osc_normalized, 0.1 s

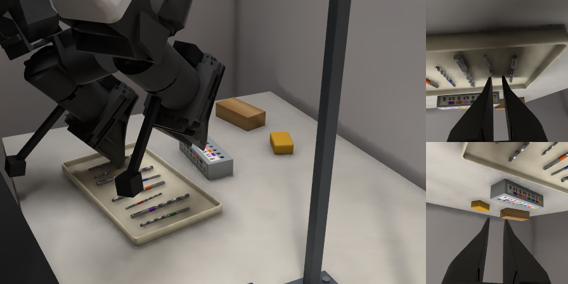R 403 -69 93, 66 38 -65, -48 88 3, 17. L 341 71 22, 66 11 -74, -15 99 1, 12. Camera 84 -642 417, 46 77 -44, 86 -52 0

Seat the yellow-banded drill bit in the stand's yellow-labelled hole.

[0.000, 0.000, 0.000, 0.000, 0.000, 0.000, 0.53, 0.005, -0.008, -0.011, -0.005, -0.006, -0.001, 0.68]
